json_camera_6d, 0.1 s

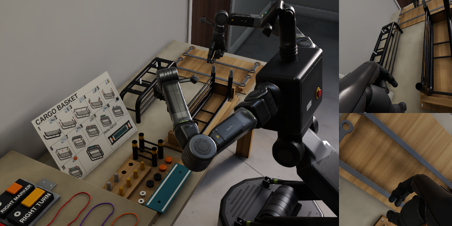R 209 -277 2159, -37 91 -17, 29 29 91, 14, tips 15 32 125, 24 62 126, 6 61 125, -10 40 66, -21 39 59. L -6 -32 1656, 0 80 60, 14 60 -79, 20, tips 15 -22 125, 15 -72 125, 6 -43 74, -10 -40 66, -21 -39 59. Base. Camera 1180, 0 -80 -60
{"right": {"position": [0.209, -0.277, 2.159], "rotation": [-0.883, -0.284, 0.374, 0.294, 0.288, 0.911], "gripper": 0.014, "thumb": [0.015, 0.032, 0.125], "index": [0.024, 0.062, 0.126], "middle": [0.006, 0.061, 0.125], "ring": [-0.010, 0.040, 0.066], "little": [-0.021, 0.039, 0.059]}, "left": {"position": [-0.006, -0.032, 1.656], "rotation": [0.990, -0.085, 0.110, 0.139, 0.599, -0.789], "gripper": 0.020, "thumb": [0.015, -0.022, 0.125], "index": [0.015, -0.072, 0.125], "middle": [0.006, -0.043, 0.074], "ring": [-0.010, -0.040, 0.066], "little": [-0.021, -0.039, 0.059]}, "base": [0.000, 0.000, 0.000]}

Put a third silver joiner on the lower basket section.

{"right": {"position": [0.209, -0.277, 2.159], "rotation": [-0.883, -0.283, 0.375, 0.294, 0.289, 0.911], "gripper": 0.014, "thumb": [0.015, 0.032, 0.125], "index": [0.024, 0.061, 0.125], "middle": [0.006, 0.061, 0.126], "ring": [-0.010, 0.040, 0.066], "little": [-0.021, 0.039, 0.059]}, "left": {"position": [-0.044, 0.002, 1.624], "rotation": [0.988, -0.095, 0.124, 0.156, 0.590, -0.792], "gripper": 0.020, "thumb": [0.015, -0.022, 0.125], "index": [0.015, -0.072, 0.125], "middle": [0.006, -0.043, 0.074], "ring": [-0.010, -0.040, 0.066], "little": [-0.021, -0.040, 0.059]}, "base": [0.000, 0.000, 0.000]}
